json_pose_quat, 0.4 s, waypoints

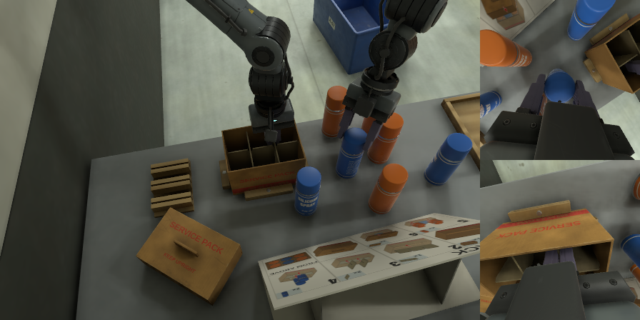R 538 -49 75, 6 0 -100, -1 100 0, 6. L 611 123 144, 27 -26 -93, -71 -71 0, 50. Base. Camera 1050 -127 819, -54 -1 -84, 14 98 -10
{"right": {"position": [0.538, -0.049, 0.075], "rotation": [0.030, -0.005, 1.000, -0.001], "gripper": 0.006}, "left": {"position": [0.611, 0.123, 0.144], "rotation": [0.072, 0.906, -0.377, 0.178], "gripper": 0.050}, "base": [0.000, 0.000, 0.000]}

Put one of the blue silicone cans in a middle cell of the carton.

{"right": {"position": [0.537, -0.050, 0.074], "gripper": 0.022}, "left": {"position": [0.611, 0.123, 0.143], "rotation": [0.073, 0.907, -0.376, 0.177], "gripper": 0.040}}
